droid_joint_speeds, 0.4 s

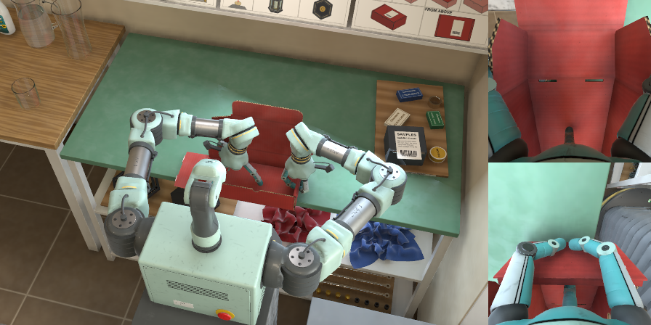R joints 85 33 -92 104 -130 107 65, 485 -148 24, 1 -3 -100, -88 47 -2, 12, tips 0 -15 144, 10 2 142, -14 9 144. L joints 86 18 -95 97 -139 122 68, 477 89 23, -1 24 -97, 86 49 12, 142, tips 0 109 127, 97 -56 127, -95 -56 128. Torso joints 264. Base. Camera -618 -270 1553, 59 16 -79, 25 -97 -1

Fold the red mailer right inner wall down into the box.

[0.02, 0.04, 0.05, 0.04, 0.04, 0.00, 0.00, 0.72, 0.000, -0.003, 0.000, 0.005, 0.007, 0.001, -0.014, 0.008, 0.003, 0.00, 0.00, 0.00, 0.02, 0.00, 0.00, 0.02, 0.00, 0.000, 0.000, 0.000, 0.000, 0.000, 0.000, 0.000, 0.000, 0.000, 0.001, 0.000, 0.000, 0.002]
